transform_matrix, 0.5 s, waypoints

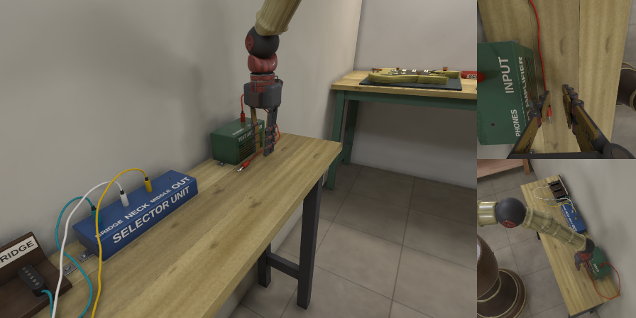R 587 -425 49, 1 2 -100, -96 28 0, 28. Base. Camera 413 246 360, 31 -84 -45, -94 -32 -6
matrix: -0.282 -0.959 0.009 0.587 -0.959 0.282 0.025 -0.425 -0.026 -0.001 -1.000 0.049; gripper: 0.028
base: 0.000 0.000 0.000

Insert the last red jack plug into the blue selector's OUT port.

matrix: -0.225 -0.933 0.279 0.610 -0.974 0.214 -0.068 -0.387 0.004 -0.288 -0.958 0.051; gripper: 0.023
